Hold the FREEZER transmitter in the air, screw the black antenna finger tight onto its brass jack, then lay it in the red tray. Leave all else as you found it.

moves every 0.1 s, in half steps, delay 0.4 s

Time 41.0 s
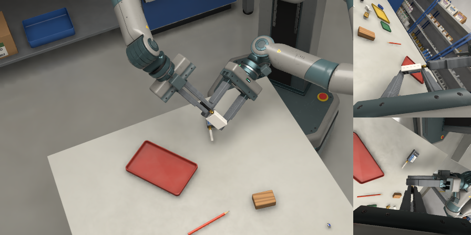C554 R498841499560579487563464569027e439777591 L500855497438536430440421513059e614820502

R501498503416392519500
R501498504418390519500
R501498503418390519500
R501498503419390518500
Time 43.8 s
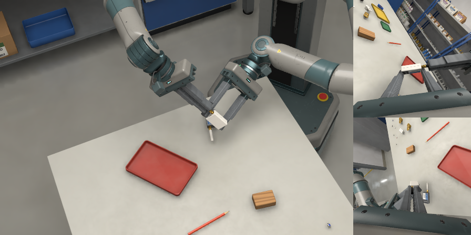C554 R498841499560579487426561526008e435793590 L500856497438536430440421513059e614821502

R501498503588616482500e514458496
R501498503586616482500
R500498500586614482500
R499498502584612481500
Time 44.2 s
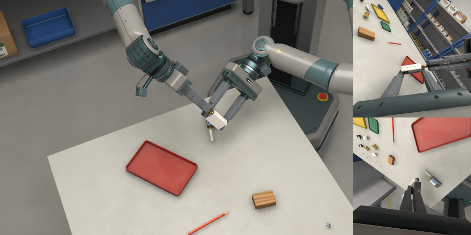C554 R498841499561579487471536589008e436787591 L500856497438536430440421513059e614821502

R500498500573598484500
R500498500557578487500
R499496502536548493500
R499498502518524495500
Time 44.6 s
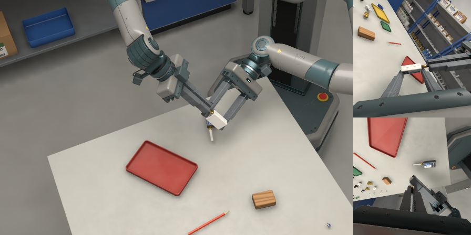C554 R498841499560579487536488593008e438780591 L500856497438536431440421513059e614820502

hold
R499498502
hold
hold
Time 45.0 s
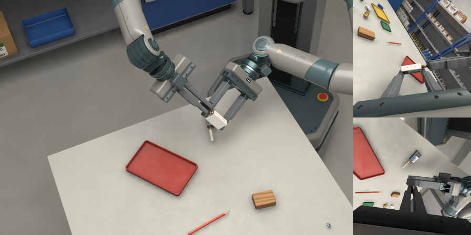C554 R498841499560579487567460563007e440776591 L500856497438536431440421513059e614820502

R499498502500502500513
hold
hold
R501498503
R494486504499500502520
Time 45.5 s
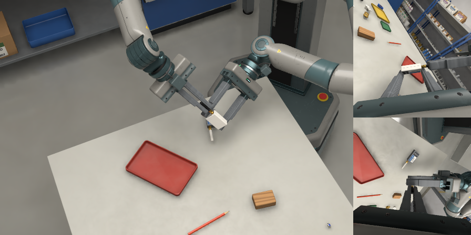C554 R498841499560579487568458561007e439776591 L500856497438536431440421513059e614820502

R479466508
R458444514 L498498499503498503500
R441426521 L490500497510494508500
R424428532 L482502492519488513500
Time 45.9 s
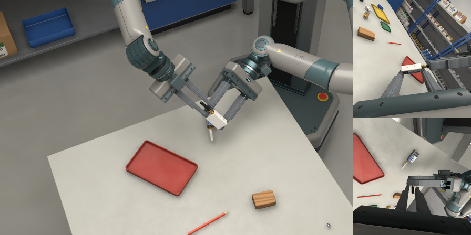C554 R498841499560579487568458560034e439776591 L500856497438536430440421513059e614820502

R412446549 L473504487528484518500
R407472564 L467506485533480521500
R404490574 L464506482534480524500
R410502576 L463506484536480524500e471520505
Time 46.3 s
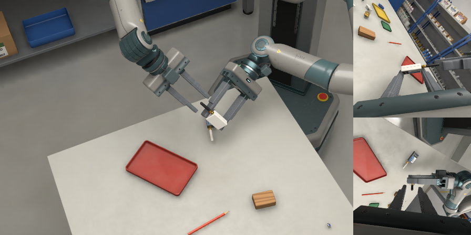C554 R491832501560579486568459560040e437771596 L499856497438537430441419509059e613822502

R420506571 L464506482536480524500
R435506559e466506548 L466506482536478524500
R452504543e477506532 L466506482536478524500
R470502528500498500500e488504517 L466506482536478524500
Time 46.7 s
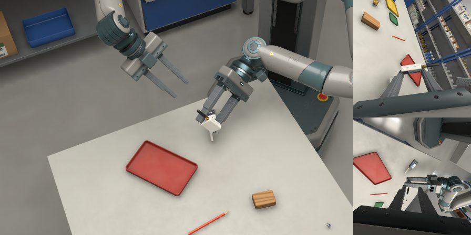C554 R475827511560579486568459560040e427770607 L493857494441543431452413488059e609825503

R486500517 L466506482536478524500
L463506484536480524500
L464506482536480524500
L463506484536480526500
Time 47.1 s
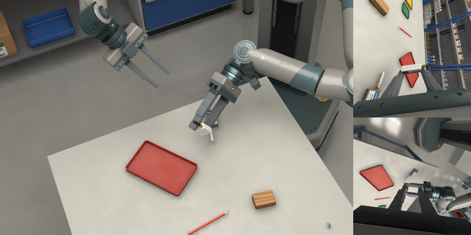C554 R464828520560579486568459560040e422771615 L487859490443550434469413461059e604829504

L465506484536478526500
L465506484536478524500
L463504484536478524500
L463504484536478524500
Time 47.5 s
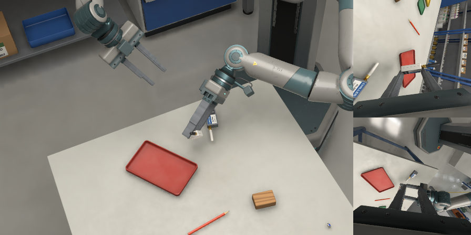C554 R463829521560579487568459561040e421771616 L480860487444555439487421440059e599833506

L463506484536478524500
L463506484536478524500
L463504484536480524500e470518513
L463504484536480524500e470518513
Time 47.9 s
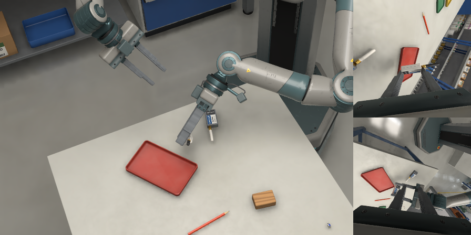C554 R463829521560579487568459561040e421771616 L475861484443559443504433426059e594838508

L463502484534478524500e472518514
L463504484534478524500
L463504484536478524500
L463504486536478524500
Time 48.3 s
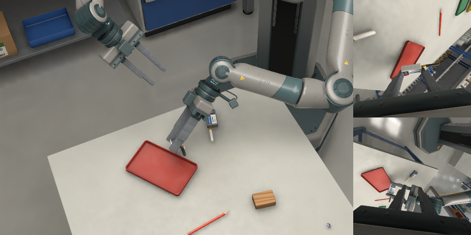C554 R463829521560579487568459561040e421770616 L467863481441563450524454414059e589841510

L463504484536478526500
L466512487532480523500
L473528487527484519500
L480540491518488514500
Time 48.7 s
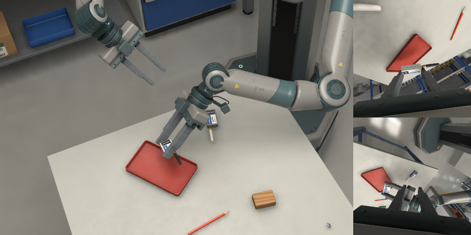C554 R463829521560579487568459561040e421771616 L462864478439565455538474411059e584844513

L491544495
L498536499
hold
L501506503502500501500
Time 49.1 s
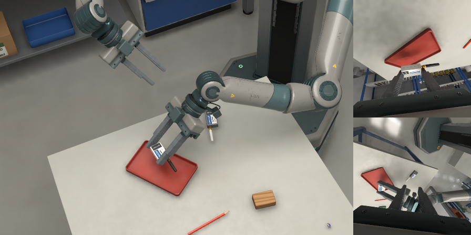C554 R463829521560579487568459561040e421771616 L456867476435565460549496413059e580849516

L501500503
hold
hold
hold
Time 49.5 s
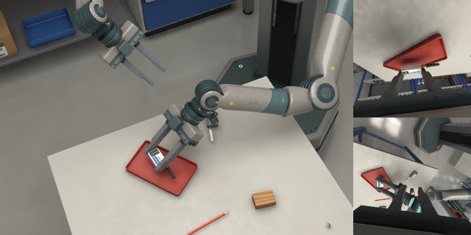C554 R463829521560579487568459561040e421771616 L455873475434564460551499414059e580852517

hold
L504496501
R504498499 L504496499
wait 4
L503506503
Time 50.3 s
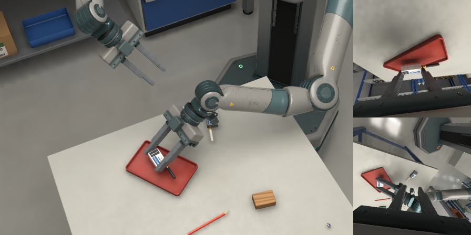C554 R463829521560579487568459561040e422771616 L455873475434564461551500414059e580851517

L503516503
L503524503
L502524501
L502518501
L502512501
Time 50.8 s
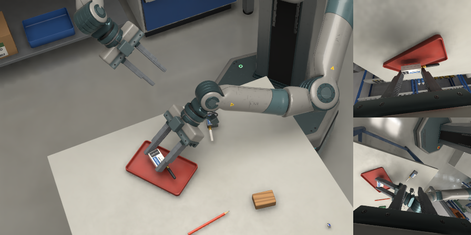C554 R463829521560579487568459561040e422771615 L455873475434565461551500414059e580852517

hold
hold
hold
hold
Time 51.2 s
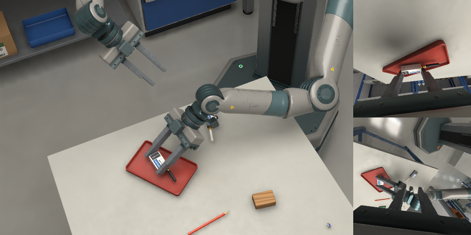C554 R463829521560579487568459561040e422771615 L455877475434564461551500414059e581854518

L502498501500500500516
hold
hold
hold
L505488504
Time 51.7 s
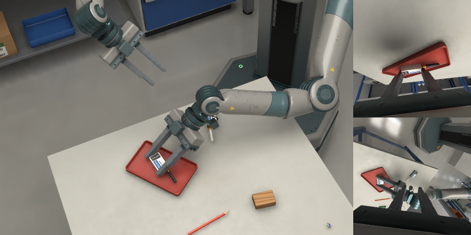C554 R463829521560579487568459561040e422771615 L455878475434565461551500414063e581854518

L509468505
L516442509
R503496503 L525418514e511464478
L530408518e516460476
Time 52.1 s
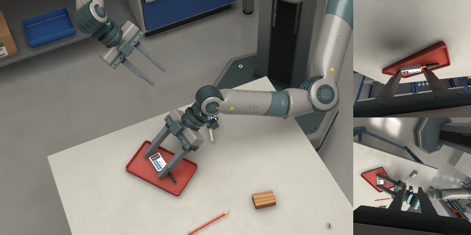C554 R463829521560579487568459561040e422771615 L455878475434565461551500414075e581854518

L534412519e516462476
L530430518
L523446514
L516466509
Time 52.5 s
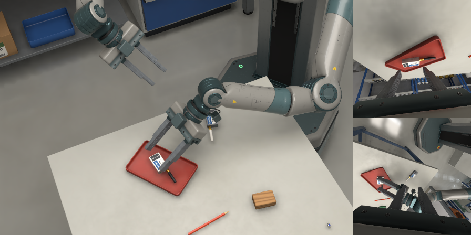C554 R463828521560579487568459561040e422770616 L459865478434564461551500414075e583850515

L509480505
hold
hold
hold
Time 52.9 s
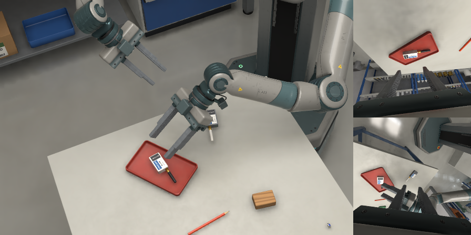C554 R463828521560579487568459561040e422771616 L462857480434564461551500414075e585846513

hold
hold
hold
hold
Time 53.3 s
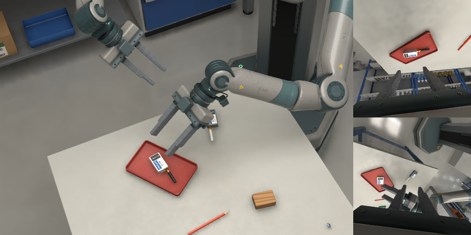C554 R463828521560579487568459561040e422771616 L462856480434565461551500414075e585845513

hold
hold
hold
hold
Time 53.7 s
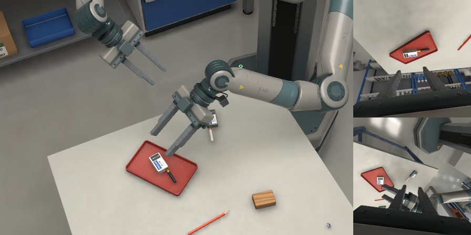C554 R463828521560579487568459561040e422771616 L462856480434565461551500414075e585845513

hold
hold
hold
hold
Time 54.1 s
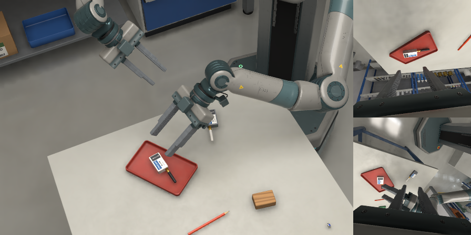C554 R463828521560579487568459561040e422771616 L462856480434565461551500414075e585845513

done
